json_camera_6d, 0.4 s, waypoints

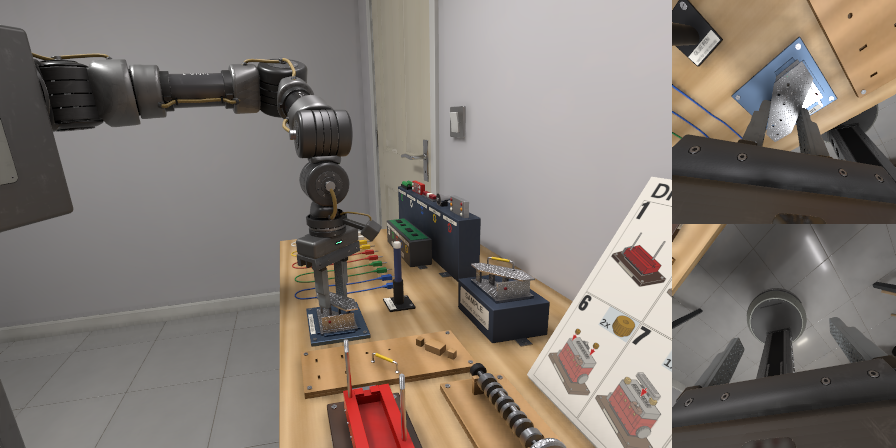R -310 24 228, 8 96 27, -31 28 -91, 110. L -5 130 695, 7 96 27, -68 25 -69, 34. Base. Camera 358, -8 -96 -27
{"right": {"position": [-0.310, 0.024, 0.228], "rotation": [0.947, 0.013, -0.320, -0.310, 0.282, -0.908], "gripper": 0.110}, "left": {"position": [-0.005, 0.130, 0.695], "rotation": [0.729, 0.135, -0.671, -0.680, 0.248, -0.690], "gripper": 0.034}, "base": [0.000, 0.000, 0.000]}

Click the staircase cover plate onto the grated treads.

{"right": {"position": [-0.311, 0.024, 0.227], "rotation": [0.947, 0.013, -0.320, -0.310, 0.283, -0.908], "gripper": 0.110}, "left": {"position": [-0.007, 0.132, 0.698], "rotation": [0.729, 0.134, -0.671, -0.680, 0.246, -0.691], "gripper": 0.000}, "base": [0.000, 0.000, 0.000]}
